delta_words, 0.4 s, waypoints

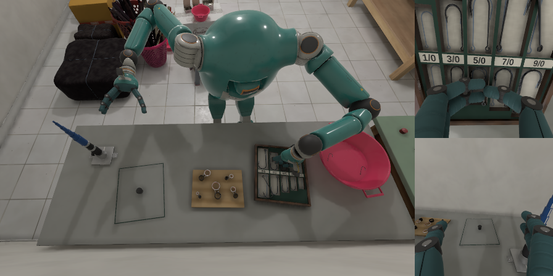R -323 581 404, 4 14 -99, -99 -12 -6, 126, tips 0 -75 146, 12 74 147, -12 74 147. L 329 807 262, -5 100 5, -99 -5 10, 0, tips 0 8 129, 12 -6 130, -12 -6 130. Base. Camera 1567, -1 90 44, 100 1 0

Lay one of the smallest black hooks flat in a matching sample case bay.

Ri500500500m500500500 L open 5t500503500i500496500m500496500
